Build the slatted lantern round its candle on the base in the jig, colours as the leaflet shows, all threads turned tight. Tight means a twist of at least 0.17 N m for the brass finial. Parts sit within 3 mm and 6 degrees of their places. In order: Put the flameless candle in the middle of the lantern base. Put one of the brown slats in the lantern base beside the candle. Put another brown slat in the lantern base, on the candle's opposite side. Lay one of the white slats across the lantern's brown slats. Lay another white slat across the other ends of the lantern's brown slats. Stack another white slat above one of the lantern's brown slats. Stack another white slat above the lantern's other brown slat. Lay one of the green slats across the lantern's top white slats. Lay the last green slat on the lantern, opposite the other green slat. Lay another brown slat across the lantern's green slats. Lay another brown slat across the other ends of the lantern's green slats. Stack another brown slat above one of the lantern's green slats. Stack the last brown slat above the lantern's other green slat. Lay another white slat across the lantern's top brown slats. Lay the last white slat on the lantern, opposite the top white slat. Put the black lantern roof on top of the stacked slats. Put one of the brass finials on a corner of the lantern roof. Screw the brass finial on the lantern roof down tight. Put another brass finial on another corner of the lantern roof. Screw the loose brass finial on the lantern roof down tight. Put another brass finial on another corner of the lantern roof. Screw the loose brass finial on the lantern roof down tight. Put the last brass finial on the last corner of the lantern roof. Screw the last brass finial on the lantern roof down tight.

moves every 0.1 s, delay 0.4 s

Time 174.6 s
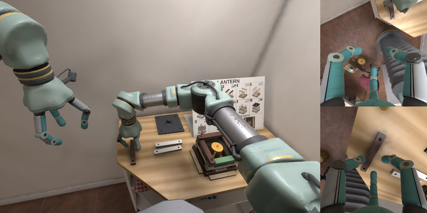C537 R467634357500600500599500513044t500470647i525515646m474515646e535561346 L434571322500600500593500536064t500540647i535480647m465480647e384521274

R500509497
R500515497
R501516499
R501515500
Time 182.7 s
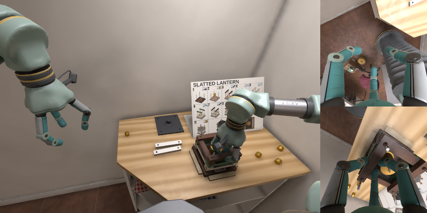C537 R562622336502600493482507598023t500478647i514511645m486511645e622551307 L434572322500600500593500536064t500540647i535480647m465480647e383522274

Rt500502500i499499500m501499500
R500495499t500499500i501500500m499500500
R499483498t500498500i502501500m498501500
R497469499t500497499i503502500m497502500
R490455502t500496499i504502500m496502500
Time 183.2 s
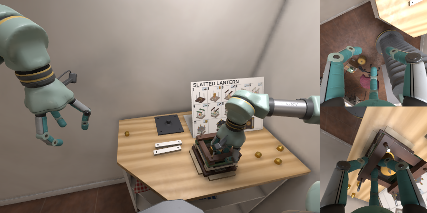C537 R562623336502600493482507598023t500478647i514511645m486511645e622551308 L434572322500600500593500536064t500540647i535480647m465480647e383522274

R480449506t500495499i508503501m493503501
R462460514501499500500i508502501m493502501e472471532
R447479521502499500500i507501501m494501501
R438502525502499500500m496500501
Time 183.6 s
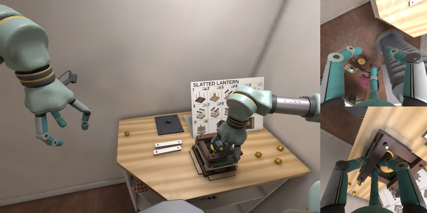C537 R562618336502600493482507598027t500475648i515512645m484513645e623550307 L434572322500600500593500536064t500540647i535480647m465480647e383522274

R438518525502499501500
R442532522
R446539520502499502500m499500500
R450545519503499501500
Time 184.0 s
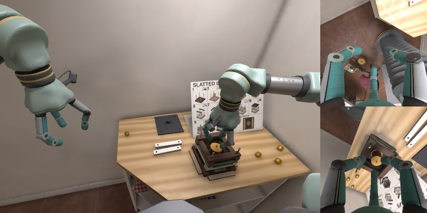C537 R550604342502600495481505598040t500470647i523515646m477515646e613541317 L434572322500600500593500536064t500540647i535480647m465480647e383522274

R453548518503499501500
R458545516t500501500
R465539513502499501500
R473530510
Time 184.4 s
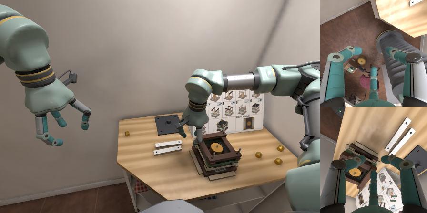C537 R531611349502600496480504598042t500470647i525515646m475515647e594541333 L434572322500600500593500536064t500540647i535480647m465480647e383522274

R481522507502499501500
R490511504
R497504501501500501500
hold
